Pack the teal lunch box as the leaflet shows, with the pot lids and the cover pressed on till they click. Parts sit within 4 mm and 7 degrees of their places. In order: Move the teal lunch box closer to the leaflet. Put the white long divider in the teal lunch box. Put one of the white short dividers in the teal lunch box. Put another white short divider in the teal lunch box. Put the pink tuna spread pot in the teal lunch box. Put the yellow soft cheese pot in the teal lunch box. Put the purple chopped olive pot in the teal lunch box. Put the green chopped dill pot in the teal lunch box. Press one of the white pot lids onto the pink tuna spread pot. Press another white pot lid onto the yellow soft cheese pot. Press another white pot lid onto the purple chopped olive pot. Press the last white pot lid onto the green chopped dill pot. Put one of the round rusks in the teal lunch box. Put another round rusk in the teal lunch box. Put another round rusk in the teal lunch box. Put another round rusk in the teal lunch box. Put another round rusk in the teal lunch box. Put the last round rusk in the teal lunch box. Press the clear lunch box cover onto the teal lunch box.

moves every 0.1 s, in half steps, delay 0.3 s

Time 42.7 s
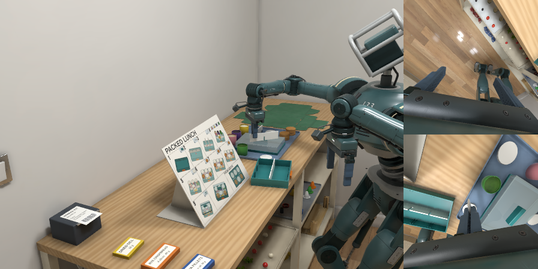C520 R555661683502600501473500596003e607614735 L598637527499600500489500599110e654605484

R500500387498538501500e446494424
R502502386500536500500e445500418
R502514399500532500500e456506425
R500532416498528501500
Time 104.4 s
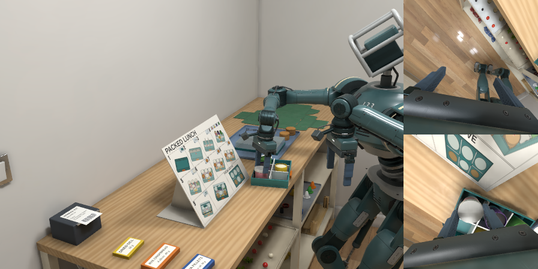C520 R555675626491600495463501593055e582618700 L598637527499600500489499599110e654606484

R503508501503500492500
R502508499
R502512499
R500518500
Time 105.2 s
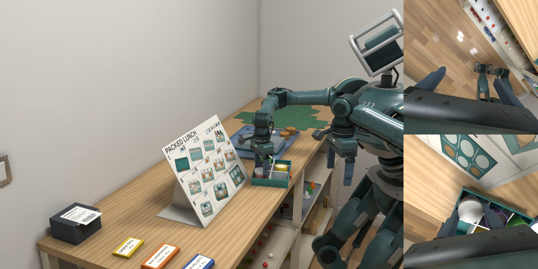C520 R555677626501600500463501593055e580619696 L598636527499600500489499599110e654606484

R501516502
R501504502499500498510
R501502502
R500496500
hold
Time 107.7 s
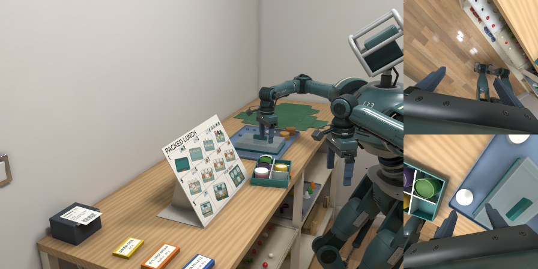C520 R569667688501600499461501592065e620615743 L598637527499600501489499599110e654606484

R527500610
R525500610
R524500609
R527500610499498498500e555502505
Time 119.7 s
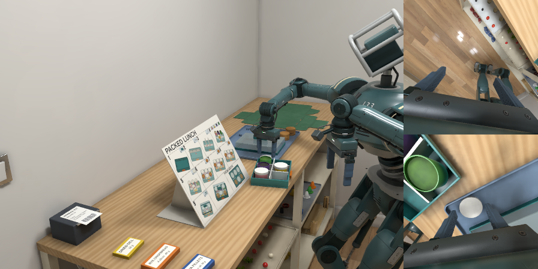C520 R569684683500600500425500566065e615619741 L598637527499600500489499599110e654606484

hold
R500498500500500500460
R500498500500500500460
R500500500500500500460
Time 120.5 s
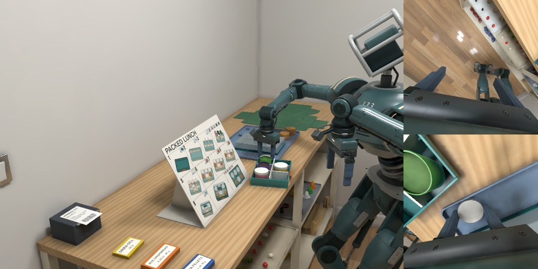C520 R569687683500600500425500566055e615620740 L598637527499600500489499599110e654606484

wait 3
R500488500
R500470500
R500440500
R498420494e499472503
R493426464496502501500
R488450430495506504500
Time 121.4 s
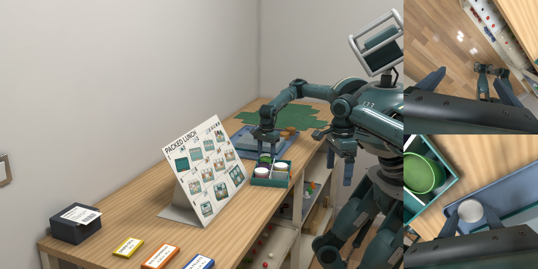C520 R569684683500600500425500566054e615619741 L598637527499600500489499599110e654606484

R485478405493508505500
R482494396491508505500
R480502392492508507500
R484502395492508507500e437498436
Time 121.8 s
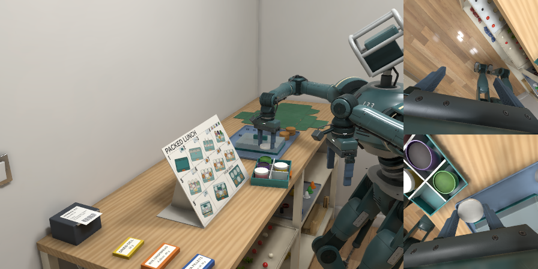C520 R568671678499600499425500567054e611615738 L598637527499600500489500599110e654606484

R486502413493506505500
R488500436495504504500
R494500466497504503500
hold
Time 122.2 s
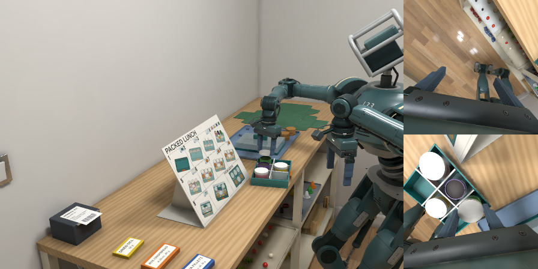C520 R564669653494600494430501572054e596615725 L598637527499600500489500599110e654606484

R500500500498500501500
hold
R500502500
R495510493
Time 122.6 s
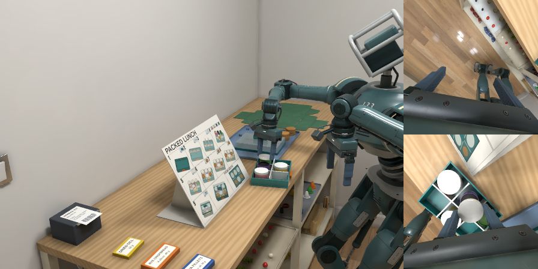C520 R562669645492599492432501573054e592615719 L598637527499600500489500599110e654606484

R489516489
R490520491
R495518493
R499516496
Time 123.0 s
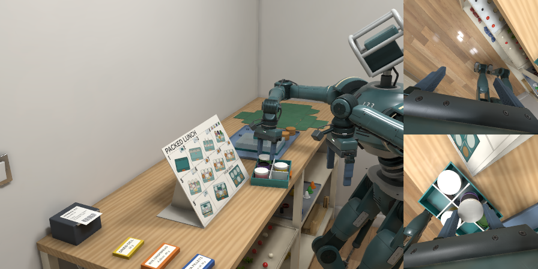C520 R562670644492599491432501573054e592616719 L598637527499600500489499599110e654606484

R497512499
R497508499
R497504497501500497500
R499504498504500494500
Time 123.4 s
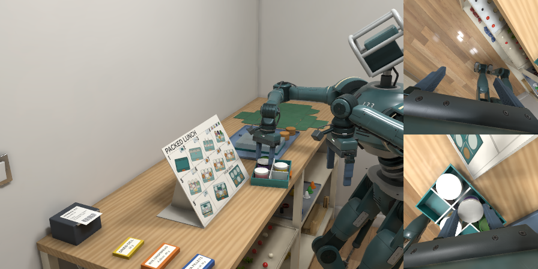C520 R560674643492599491432501573054e590617717 L598637527499600500489499599110e654606484

R499504498509500490500
R500506500511500489500
R500506500511500489500
R500506500506500493500
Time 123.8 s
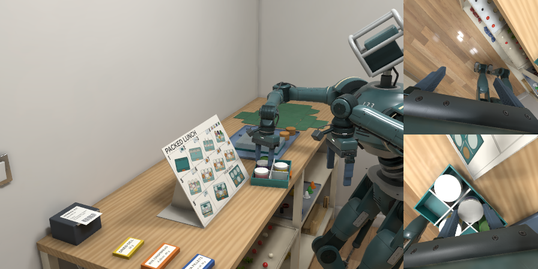C520 R560675642494600492432502573054e590618716 L598637527499600500489499599110e654606484

R500506500
R501512502
R501518502
R502524499
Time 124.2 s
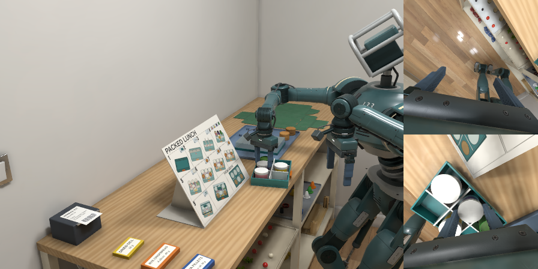C520 R560676642501600499432501573054e587618712 L598637527499600500489499599110e654606484

R503530501
hold
R503526501
R501514502
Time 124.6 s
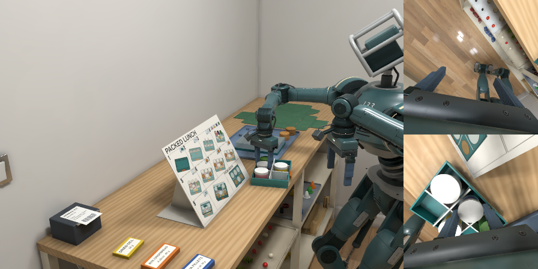C520 R560677642501600500432501573055e587618712 L598636527499600500489499599110e654606484

R501504502501500497511
R503502501
R502500499499500498500
R500498500
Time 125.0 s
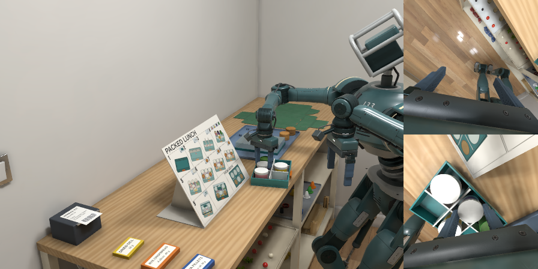C520 R560677642500600499432501573054e587618712 L598637527499600500489499599110e654606484

hold
hold
hold
R500488500
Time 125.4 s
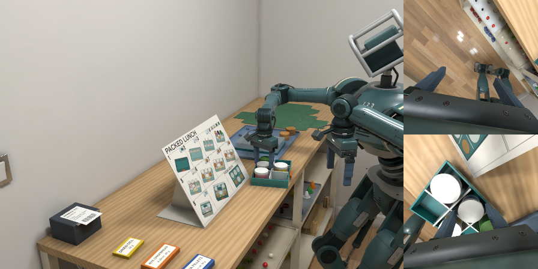C520 R560677642502600500432501573065e587618712 L598636527499600500489499599110e654606484

R501476504500498500500
R500466522500490500500
R497464544500482500500
R499476565500472500500
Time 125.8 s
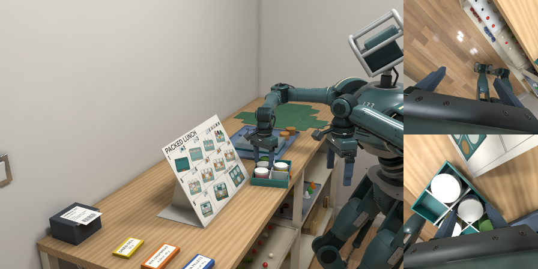C520 R560675642502600499432502573065e587618712 L598636527499600500489499599110e654606484

R497492576500466500500
R492498574500464500500
R485500568502462499500
R477500569502462499500
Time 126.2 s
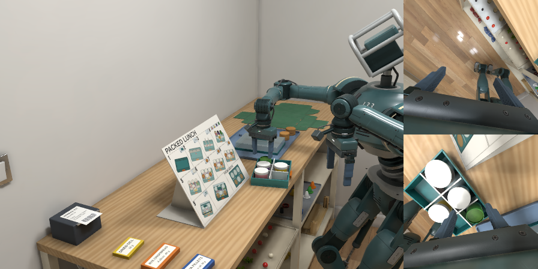C520 R560670653501600499421501561065e591615719 L598637527499600500489499599110e654606484

R468502572502462499500e526494529
R458502576502460499500e521492522
R449500579500460500500
R439500583500462500500
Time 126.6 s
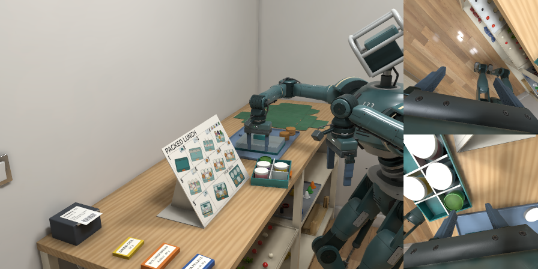C520 R556669668501600500407501537065e598615728 L598637527499600501489499599110e654606484

R435500582500464500500
R433500577502462499500
R435500570502460499500
R438500567500460500500
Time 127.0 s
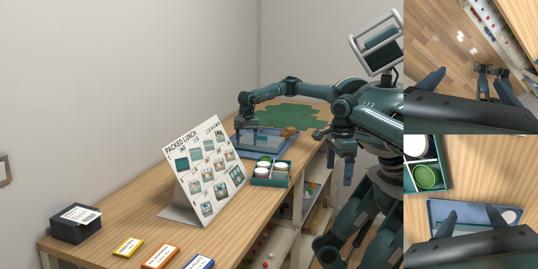C520 R544670685501600500400501509065e602614731 L598637527499600500489499599110e654606484

R441502565501462502500
R445510559501464502500
R453520550500468500500
R470538528500480500500
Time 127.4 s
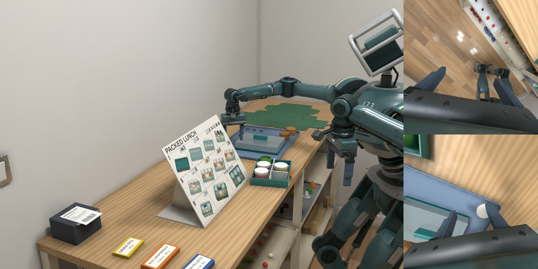C520 R530670701501600500402501481065e599614729 L598637527499600500489499599110e654606484

R487550511
R496534501
R498512501
hold
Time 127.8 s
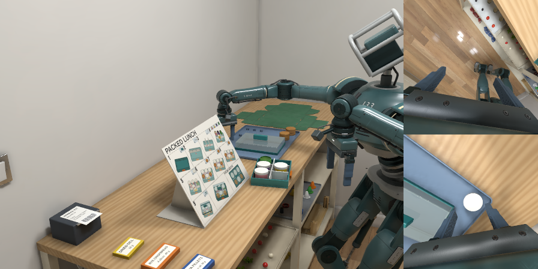C520 R522674709501600499407501463065e595616723 L598637527499600500489499599110e654606484

hold
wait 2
R497516497500512500500
R494530496500520500500
R494534496500516500500
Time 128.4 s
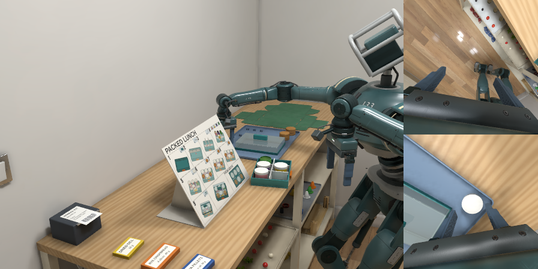C520 R521678710500600500407500463065e595618723 L598637527499600500489499599110e654606484

R497526499
R500522500
R500520500
hold
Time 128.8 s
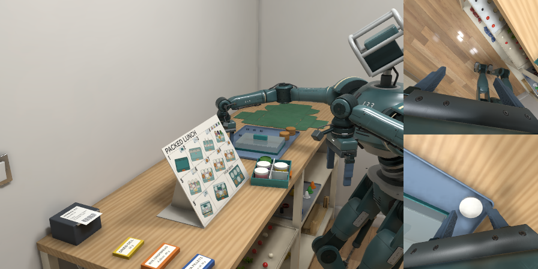C520 R520683709500600500404500472065e593620721 L598637527499600500489499599110e654606484

hold
R502500499500500500460
R500500500500500500460
R500500500500500500460
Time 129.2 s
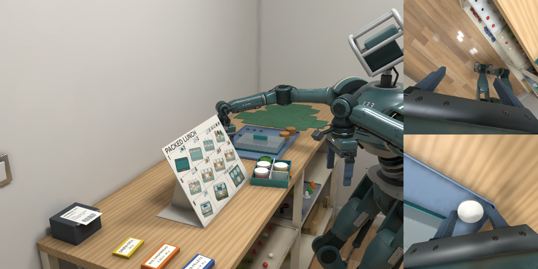C520 R520687709500600500404500473065e593622721 L598637527499600500489499599110e654606484

R500500500500500500460
R500500500500500500490
R500500500500500500490
R500500500500500500490
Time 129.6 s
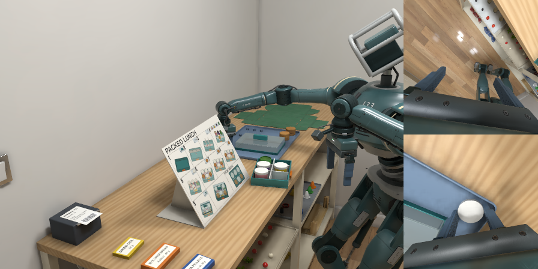C520 R520687709500600500404500473055e593622721 L598637527499600500489499599110e654606484

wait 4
R500486500
R500470500
R500438500
R504418494
R525424471497500499500
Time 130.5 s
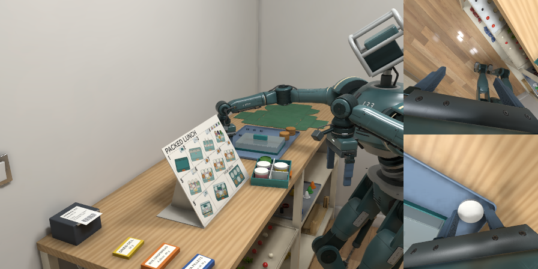C520 R520686709500600500404500473055e593622721 L598637527499600500489499599110e654606484

R550452445496500500500
R563478429495500498500e531486535
R570496420492500497500
R573502417492500497500
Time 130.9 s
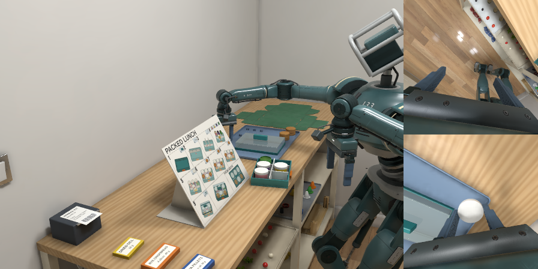C520 R522672707500600499404500473055e595616724 L598637527499600500489499599110e654606484

R573504417493500498500
R575502416492500497500
R574504414492500497500
R574504414492500497500
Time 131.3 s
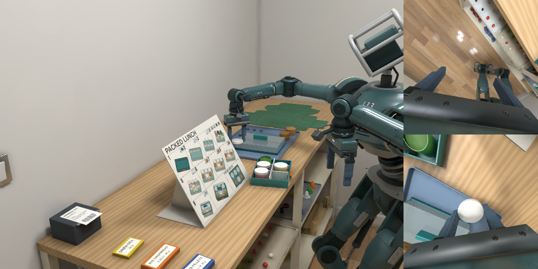C520 R537669690501600495404500472055e601614730 L598637527499600500489499599110e654606484

R571504417493500498500
R560502432493500498500
R545500449495500498500
R524500472
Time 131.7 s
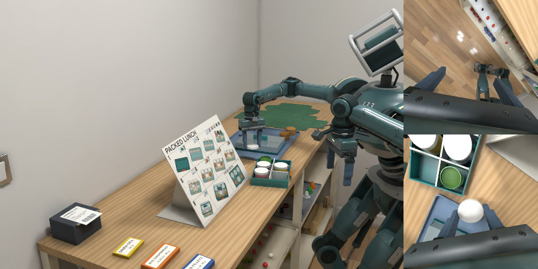C520 R551669675503600491404500472055e603615732 L598637527499600500489499599110e654606484

R509502490
hold
hold
R501508491e493494494
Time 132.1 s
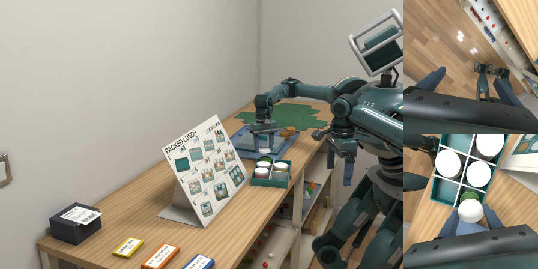C520 R563669661504599488404500472055e602616731 L598637527499600500489499599110e654606484

R504516481
R503518484
R503518490
R500516496
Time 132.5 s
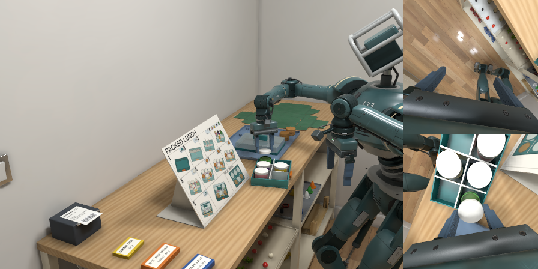C520 R564670661504599487404501473055e601616730 L598637527499600500489500599110e654606484

R501512497
R501508497
R500504496501500502500
R501502497508500503500
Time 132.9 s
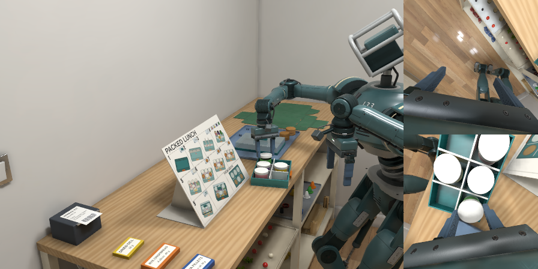C520 R564674658504599487404501472055e600617729 L598637527499600500489499599110e654606484

R499504498512500504500
R499506498514500503500
R500506500514500503500
R501506502510500503500
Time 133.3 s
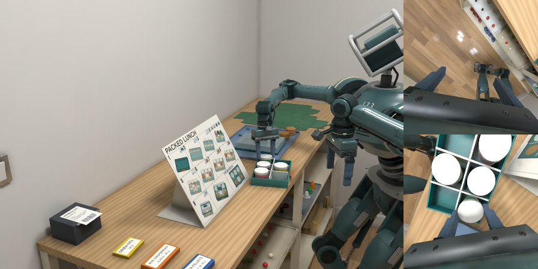C520 R564675658503599490404500473055e599617728 L598637528499600500489500599110e654606484

R501508504
R501512502
R501516502
R501522502
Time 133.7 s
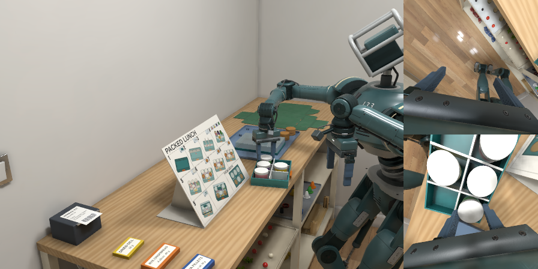C520 R564676658501600499404501472055e596617725 L598637527499600500489499599110e654606484

R501528502
R501528502
R501526502
R501514502
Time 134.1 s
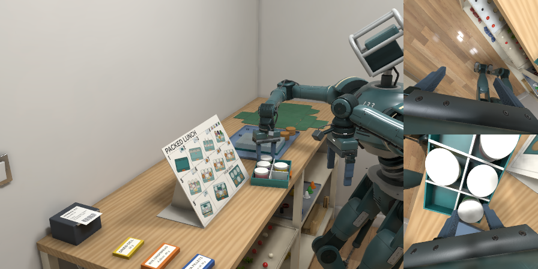C520 R564677658500600499404500473055e597617725 L598636527499600500489499599110e654606484

R501502502499500498510
R501500502
hold
hold
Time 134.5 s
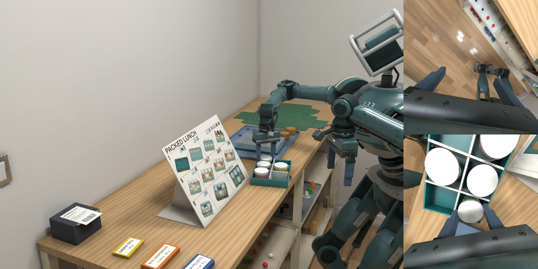C520 R564677658500600499404500473055e596617725 L598637527499600500489499599110e654606484

hold
hold
R500488500
R501474502
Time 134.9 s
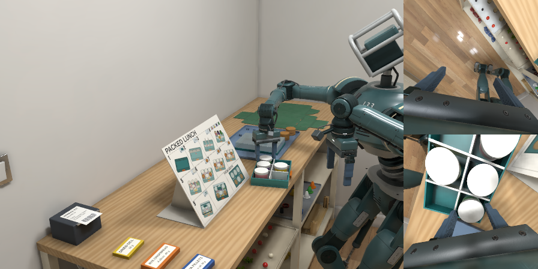C520 R564677658501600499404501473065e597617725 L598636527499600500489499599110e654606484

R506456517
R514446537500498500500
R526460563500496500500
R535486585500496500496
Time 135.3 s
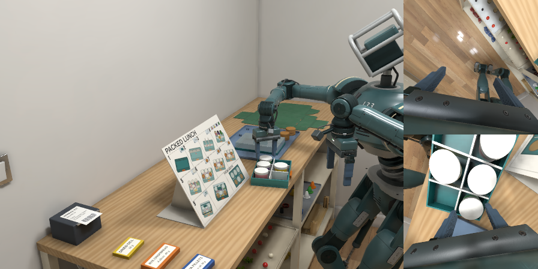C520 R565673659501600499404501472065e597616726 L598637527499600500489499599110e654606484

R540500594502496499500
R541502596502494499500
R541500596502494499500
R541500596502496499500
